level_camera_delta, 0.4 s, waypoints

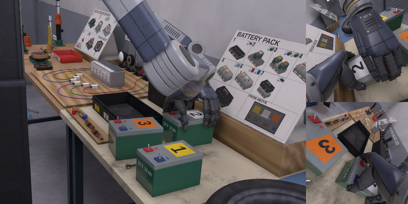R 104 451 1127, 10 99 6, -51 0 86, 95, tips 18 -5 124, 21 106 123, 4 103 125, -13 102 121, -28 103 103. L 177 450 1173, -16 98 -9, -51 0 86, 94, tips 13 5 124, 21 -105 124, 4 -103 125, -13 -104 121, -28 -102 103. Base. Camera 534, 2 32 95, 100 -6 0

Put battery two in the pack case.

R499487500500500500486t499535500i500482504m500485500r500493501l500501499 L500488501500499500486t503464500i499521504m500508500r500505501l500500500 B500500500
